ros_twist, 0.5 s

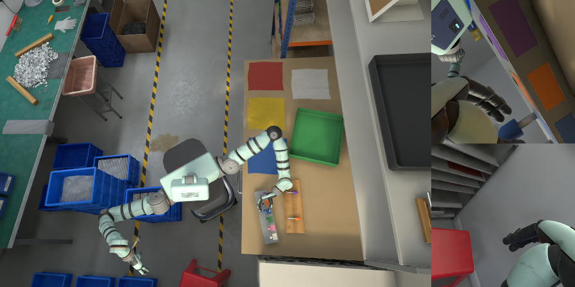R 379 -423 197, 0 0 -100, 100 0 0, 81, tips 13 -10 103, 18 89 104, 3 90 105. L 451 276 63, 76 -58 -30, 61 80 -1, 33, tips 13 -17 104, 18 -62 106, 4 -62 106. Base. Camera 565 115 1592, -38 7 -92, 47 87 -13

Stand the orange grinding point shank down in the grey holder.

right_twist: {linear: {x: 0.000, y: 0.000, z: 0.000}, angular: {x: 0.00, y: 0.00, z: 0.00}}
right_gripper: {position: 0.081}
right_thumb: {thumb_x: 0.000, thumb_y: 0.000, thumb_z: 0.000}
right_index: {index_x: 0.000, index_y: 0.000, index_z: 0.000}
right_middle: {middle_x: 0.000, middle_y: 0.000, middle_z: 0.000}
left_twist: {linear: {x: -0.023, y: 0.038, z: 0.063}, angular: {x: -0.04, y: 0.14, z: 0.11}}
left_gripper: {position: 0.033}
left_thumb: {thumb_x: 0.000, thumb_y: 0.000, thumb_z: 0.000}
left_index: {index_x: 0.000, index_y: 0.000, index_z: 0.000}
left_middle: {middle_x: 0.000, middle_y: 0.000, middle_z: 0.000}
cmd_vel: {linear: {x: 0.000, y: 0.000}, angular: {z: 0.000}}
